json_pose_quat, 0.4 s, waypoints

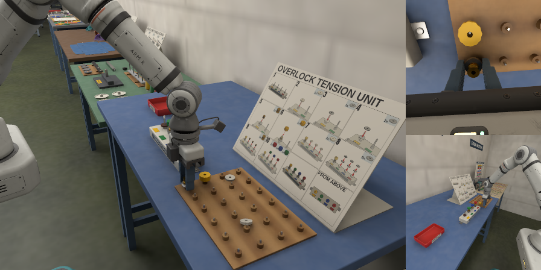R 456 -406 27, 0 0 -100, -19 -98 0, 27. Camera 79 -982 497, 54 72 -44, 80 -60 -1
{"arm": {"position": [0.456, -0.406, 0.027], "rotation": [0.001, -0.995, 0.095, 0.002], "gripper": 0.027}}

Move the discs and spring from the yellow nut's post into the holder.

{"arm": {"position": [0.456, -0.406, 0.026], "gripper": 0.038}}
